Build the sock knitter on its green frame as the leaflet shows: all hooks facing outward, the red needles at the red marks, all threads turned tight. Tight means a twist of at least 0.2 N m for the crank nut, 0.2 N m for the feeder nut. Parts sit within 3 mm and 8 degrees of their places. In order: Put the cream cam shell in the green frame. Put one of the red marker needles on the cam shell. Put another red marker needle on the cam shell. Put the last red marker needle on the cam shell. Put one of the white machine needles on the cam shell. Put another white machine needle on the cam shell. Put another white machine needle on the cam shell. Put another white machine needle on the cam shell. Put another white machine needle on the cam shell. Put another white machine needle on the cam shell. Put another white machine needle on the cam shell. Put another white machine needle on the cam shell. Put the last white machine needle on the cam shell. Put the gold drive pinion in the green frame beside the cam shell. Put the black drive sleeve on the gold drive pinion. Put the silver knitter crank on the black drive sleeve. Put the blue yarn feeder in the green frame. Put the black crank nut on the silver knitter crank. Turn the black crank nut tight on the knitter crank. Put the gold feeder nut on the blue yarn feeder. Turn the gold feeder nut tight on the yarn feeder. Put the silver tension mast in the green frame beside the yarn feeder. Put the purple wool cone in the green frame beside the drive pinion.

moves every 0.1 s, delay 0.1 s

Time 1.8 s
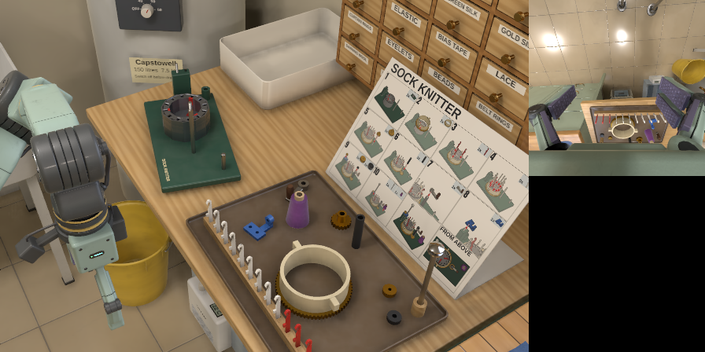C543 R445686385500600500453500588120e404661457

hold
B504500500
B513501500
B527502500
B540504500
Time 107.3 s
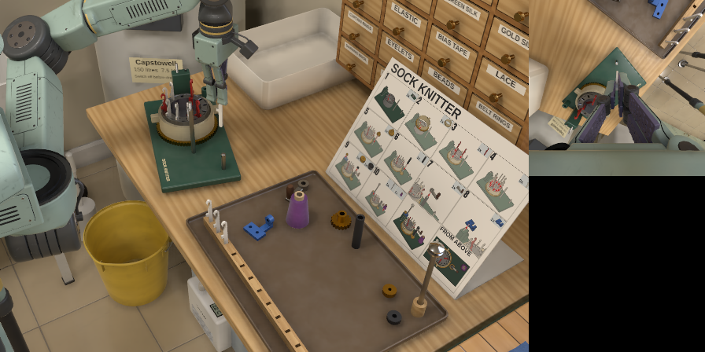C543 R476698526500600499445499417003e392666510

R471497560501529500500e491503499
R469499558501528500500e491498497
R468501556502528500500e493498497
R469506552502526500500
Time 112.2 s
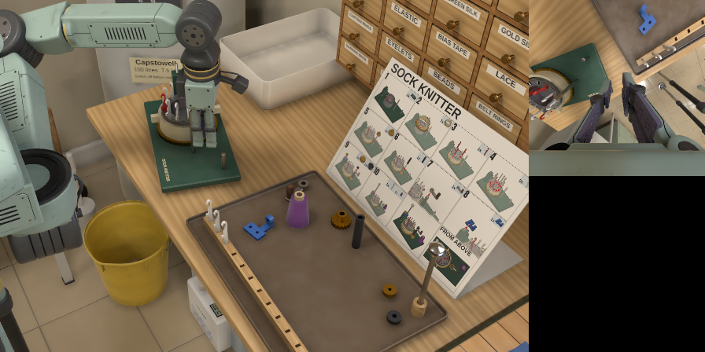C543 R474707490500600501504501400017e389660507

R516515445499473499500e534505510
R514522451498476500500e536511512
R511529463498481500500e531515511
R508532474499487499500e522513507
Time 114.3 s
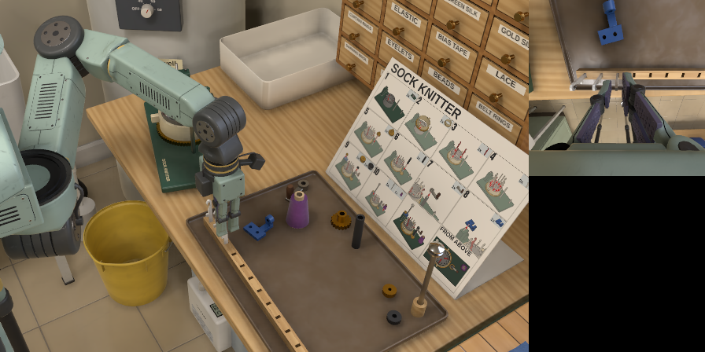C543 R483733463500600500550500413017e407668513

hold
hold
hold
hold
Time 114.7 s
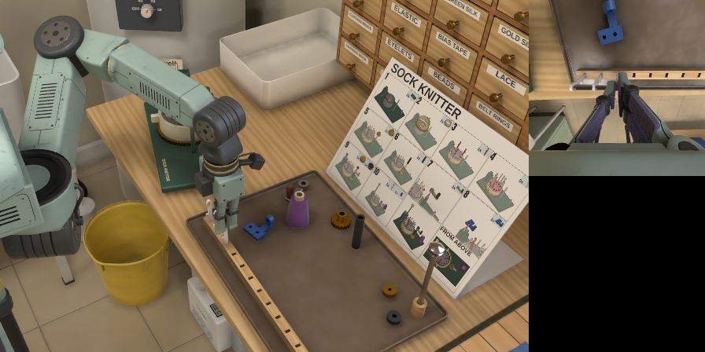C543 R483733463500600500550500413003e407668513

hold
hold
hold
hold
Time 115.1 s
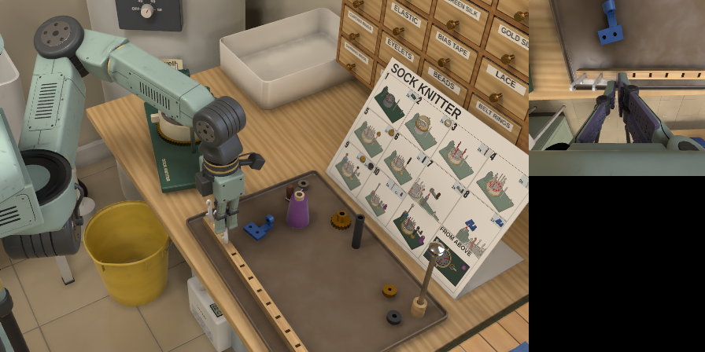C543 R483733463500600500550500413003e407668513

R500492500
R500482501500499500500
R500469504500497500500
R502461508500494500500e499496498
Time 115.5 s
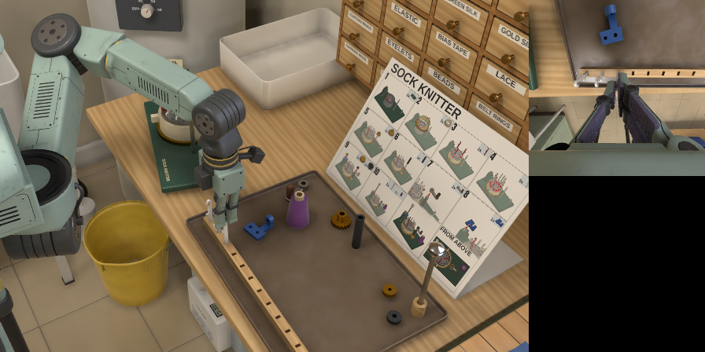C543 R483726464501600500551500414003e406665512

R507461520500486501500e501502501
R511468533500478501500e498497499
R515478546500469501500
R517486555500462500500
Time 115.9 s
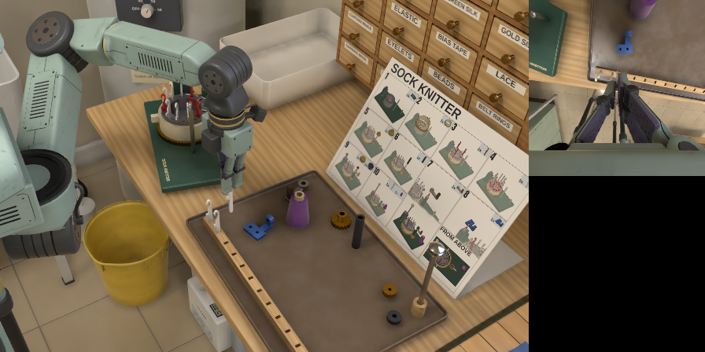C543 R487711477500600499575500434003e404664511

R516493559501459500500
R513495562501457500500e499502501
R507495562501456499500e498507503
R500496563501454500500e494500499
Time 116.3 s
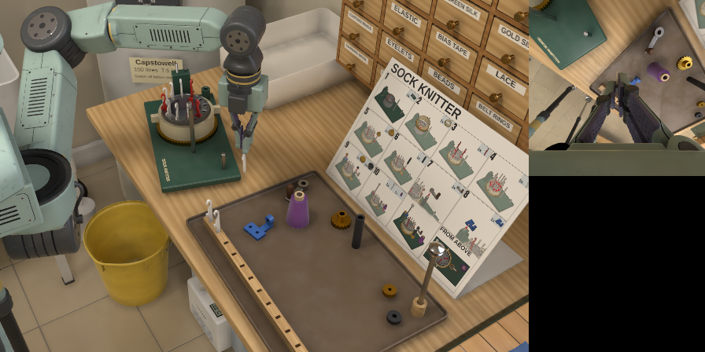C543 R492708503500600499600500491003e403663511

R490496561501454500500e490493496
R482496559501455500500e486492495
R474496558501455500500e482492494
R469496554501457500500e482497495
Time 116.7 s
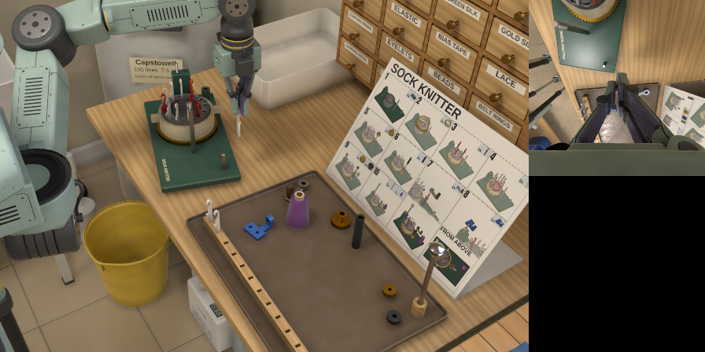C543 R485707528500600499583501556003e398660509

R466496551501459500500e483507500
R465499548501461501500e485509501
R470507539501467501500
R477513529501475501500
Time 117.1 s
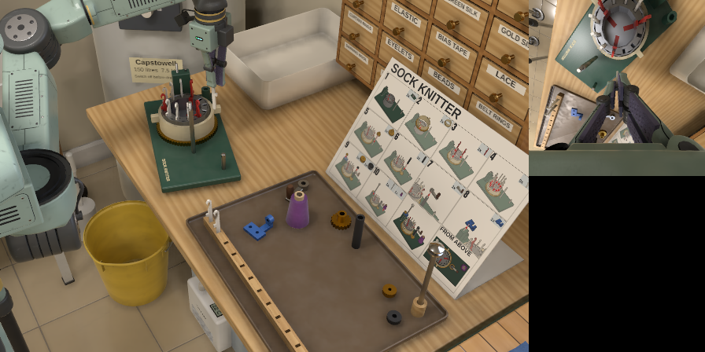C543 R471706548500600499540500592003e391663508

R486515518500485500500
R494513509500493500500
R498507503
R500502500
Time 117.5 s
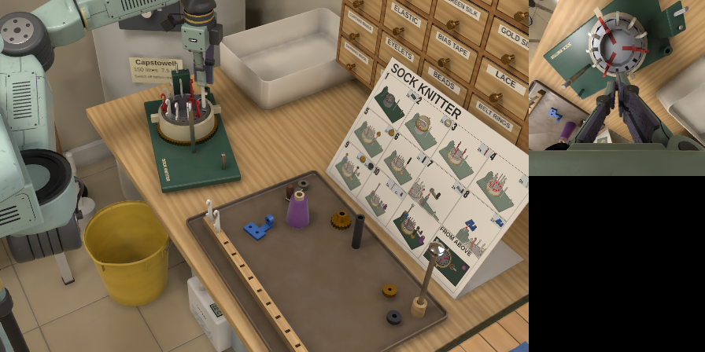C543 R467711553500600499526500597003e389664509

hold
hold
R500502500
R500504500
R500509500499500501500
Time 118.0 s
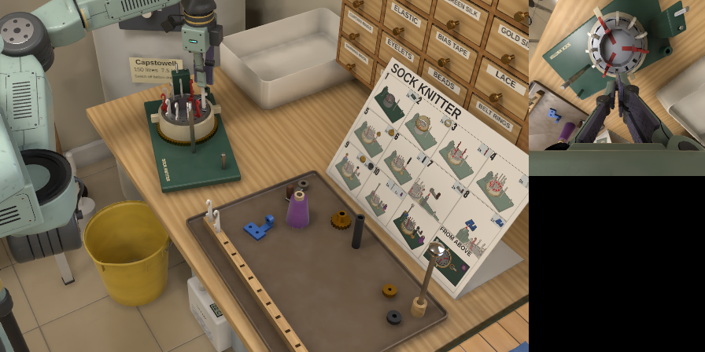C543 R467712553500600500526500596003e389665509

R500513500
R501519500
R500521500
R500517500
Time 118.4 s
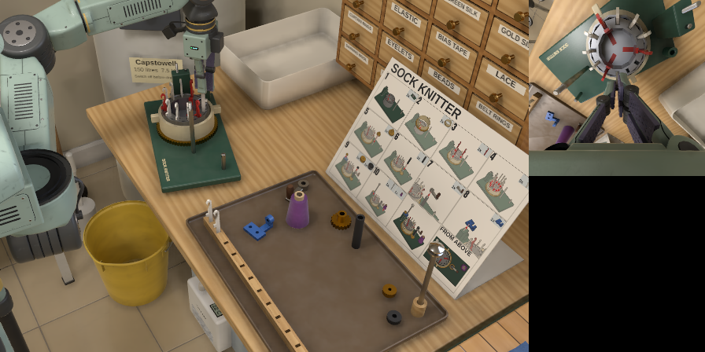C543 R467719553499600499526501596003e389668510

R500510500
R500505500
R500501500
hold
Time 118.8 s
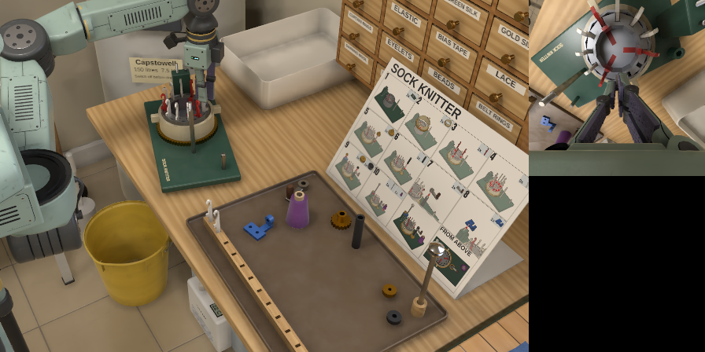C543 R467722553499600499526501596003e388669510

hold
R500501500500500500510
R500501500500500500506
hold
hold
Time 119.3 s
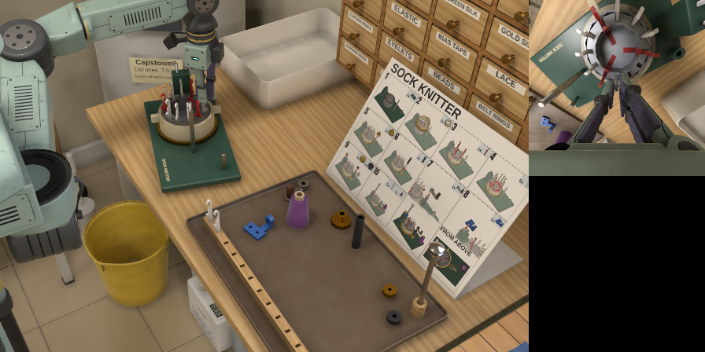C543 R467723553499600499526501596012e388669510

hold
hold
hold
hold
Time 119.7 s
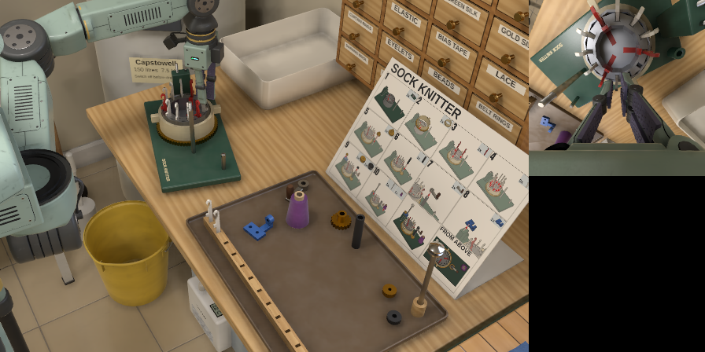C543 R467722553499600499526501596012e388669510

hold
R500492500
R500482499500502500500
R500469495500509500500
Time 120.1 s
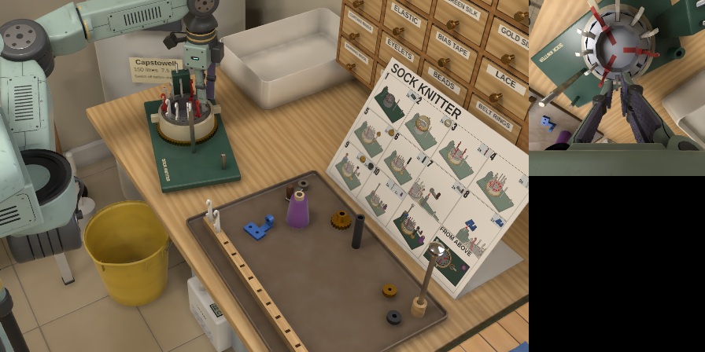C543 R467720553499600499526501596012e389667510

R499463490500518500500
R498466485500528500500
R498475481500536500505
R498483477500542500500e492502499
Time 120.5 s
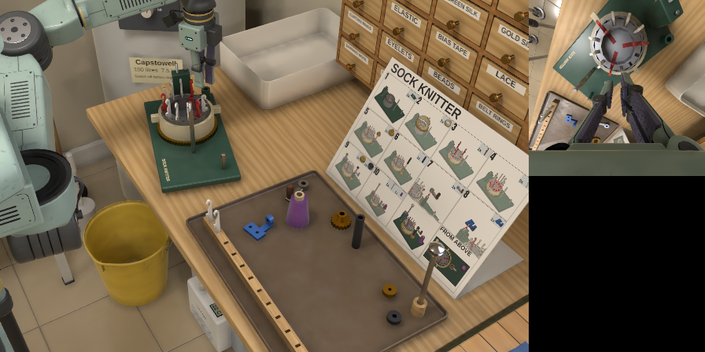C543 R466706548499600499556501583012e388663507

R497491476500544500500e491507501
R497497477500544500500e491509501
R497500476499546501500e493511502
R498501475499546501500
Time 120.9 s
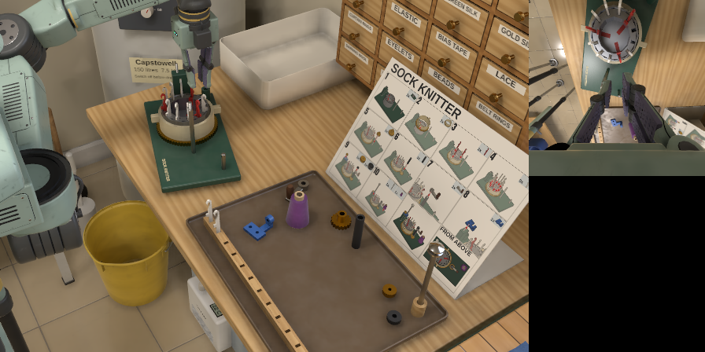C543 R465703538499600501595500532017e384666508

R498503475499546500500
R498504475500547500500e490501497
R498504476500546500500e492500497
R499504475499546500500e494502498
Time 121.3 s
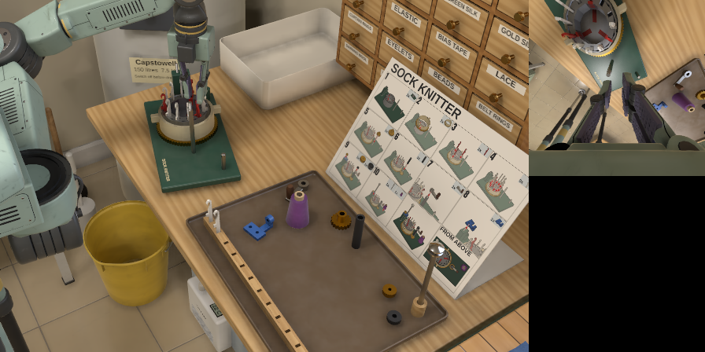C543 R464704527499600502593501464017e380668507

R500505476499546500500e495500498
R501505476499546500500e497503500
R501504476499546500500e497498498
R502505476499546500500e499501500
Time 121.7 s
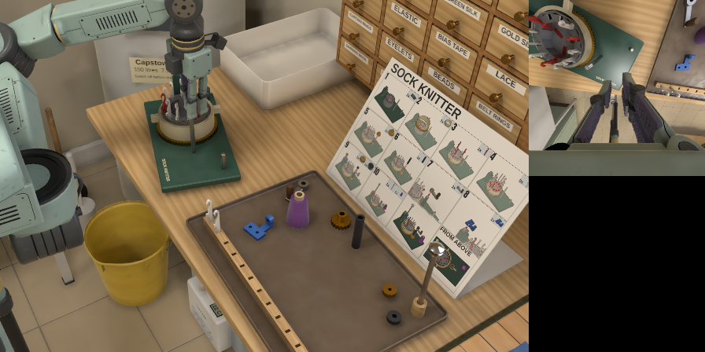C543 R465706516500600501549501413017e378669507

R503504476500546500500e500500500
R504505476500547500500e502501501
R504504476500547500500e505507504
R505504476499547500500e506503503
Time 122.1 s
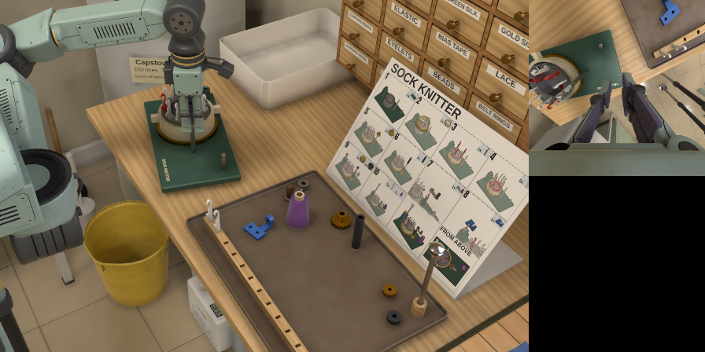C543 R466708506500600501482501402017e379670507

R506505476499547501500e507500503
R507505476500546501500e509500504
R508504476500547500500e510501504
R508504477499546500500e513505506
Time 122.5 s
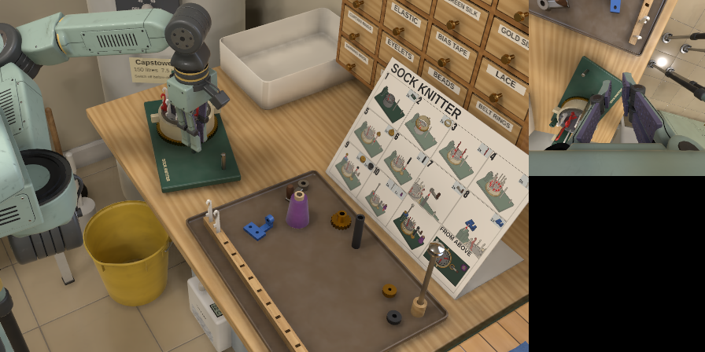C543 R469710496500600501424501436017e382670509

R508504476499547500500e514504506
R509505477499546500500e514501505
R509505477500546500500e516504506
R509506477500546500500e516499504
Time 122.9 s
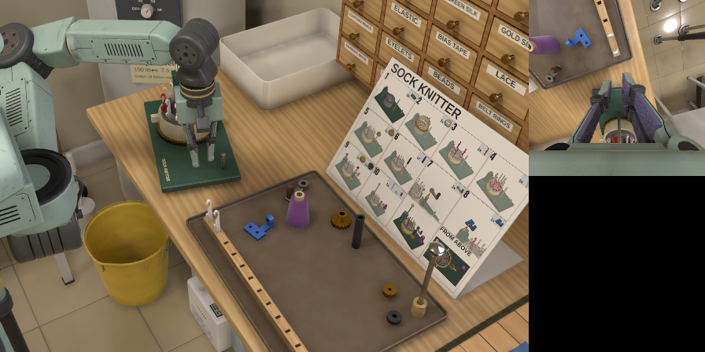C543 R472712486500600500400500499017e389671511

R508508477500545500500e519502504
R508510477500544500500e521510507
R508513479500542500500e518504504
R507518482500537500500e514503503
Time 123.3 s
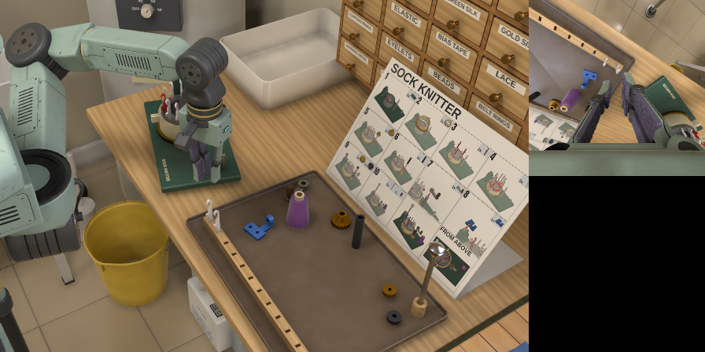C543 R476715476500600500421500561017e397673513

R505522485500530500500e514512505
R504522491499519500500e510517506
R502517496499509500500e504510503
R500509498e501505501
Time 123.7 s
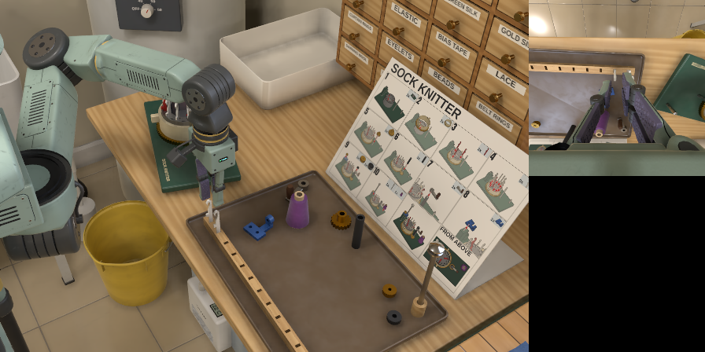C543 R478724471500600500449500586017e401677515

hold
hold
hold
R501504500
R501509500
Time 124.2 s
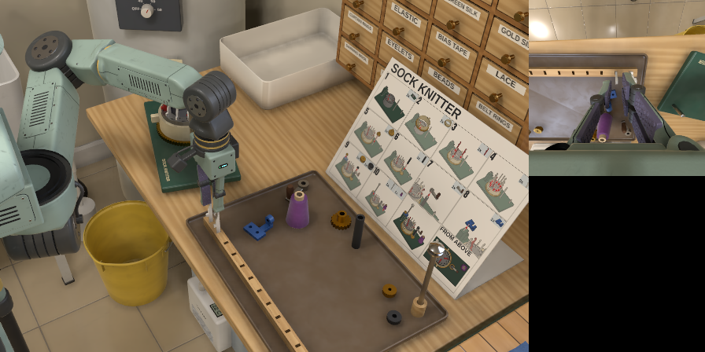C543 R478726470500600500450500587017e401678515

R501514500
R501516500
R500514500
R500508500
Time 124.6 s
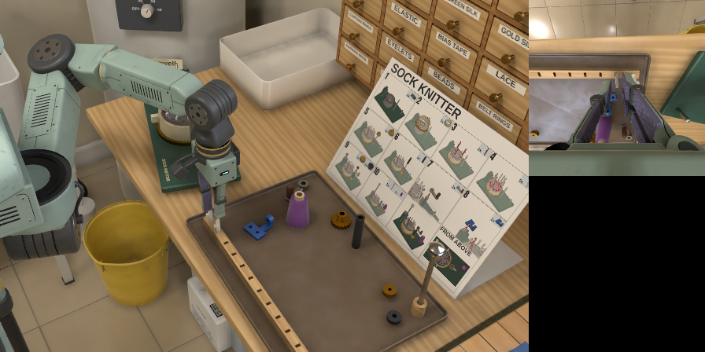C543 R479732470500600499450500587017e401681516

R500503500
hold
hold
R500500500500500500483
hold
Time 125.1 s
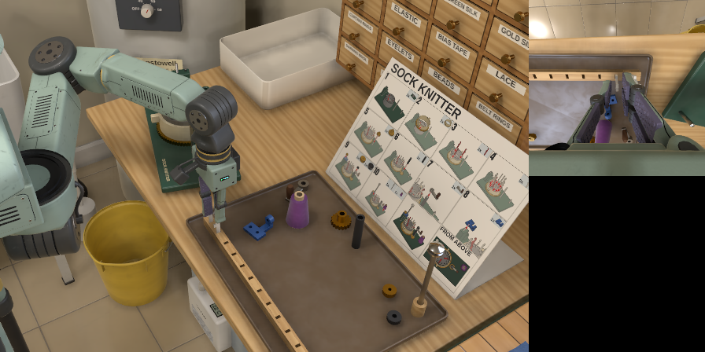C543 R479733470500600500450500587017e401681516

hold
hold
hold
hold
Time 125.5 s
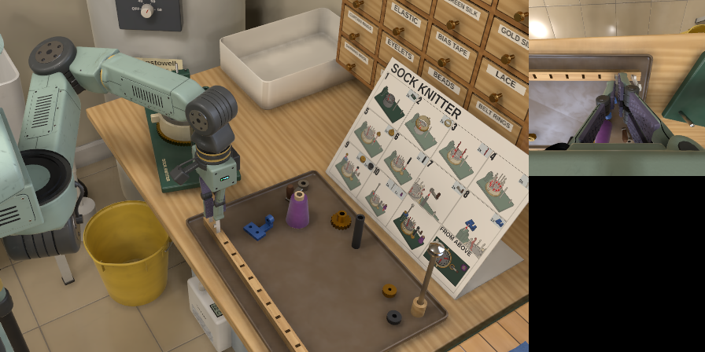C543 R479733470500600500450500587004e401681516

hold
hold
hold
hold
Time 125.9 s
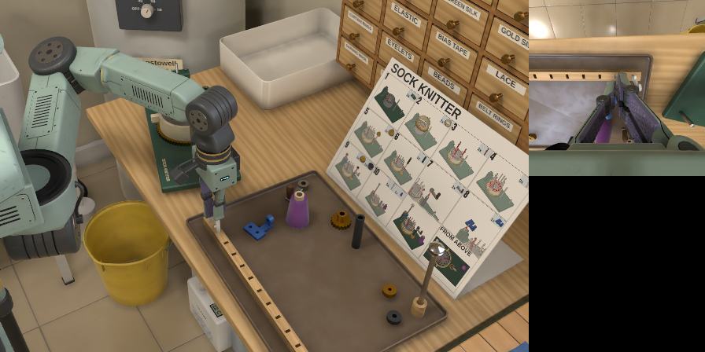C543 R479733470500600499450500587003e401682516

R500492500
R500482500
R500468502501498500500
R500458506500495500500
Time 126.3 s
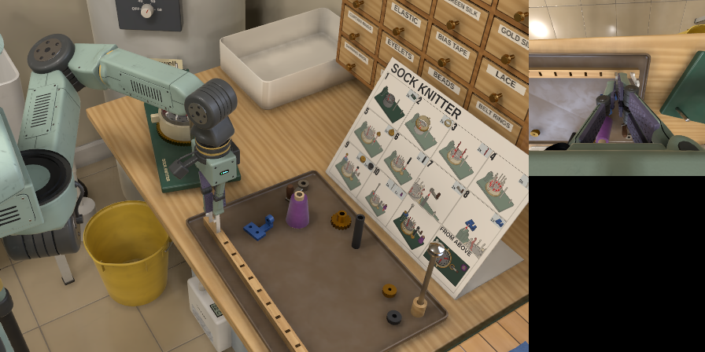C543 R479725471500600500449500586003e401678515

R500456515500487500500
R501458525500477500500
R501466535500468501500e485474489
R502475542500461501500e483476489
